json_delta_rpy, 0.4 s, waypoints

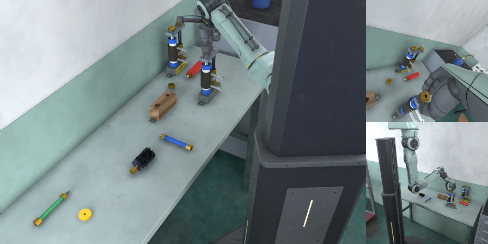R 476 209 224, -1 -1 -100, 99 -10 -1, 32, tips 19 29 148, 31 79 150, 8 81 150, -14 49 71. Base. Camera -737 289 952, 75 1 -66, -1 -100 -3

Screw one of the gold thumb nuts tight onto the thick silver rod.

{"arm": {"position": {"x": 0.2, "y": 0.8, "z": 0.5}, "rotation": {"roll": 0.4, "pitch": -0.2, "yaw": 30.3}, "grip": 0.27, "thumb": {"thumb_x": 0.6, "thumb_y": 2.2, "thumb_z": 0.0}, "index": {"index_x": -0.3, "index_y": 2.3, "index_z": -0.3}, "middle": {"middle_x": 0.0, "middle_y": 0.5, "middle_z": -0.7}, "ring": {"ring_x": 0.0, "ring_y": -1.3, "ring_z": 7.7}}, "base": {"forward": 0.2, "left": 0.0, "turn_left": 0.0}}
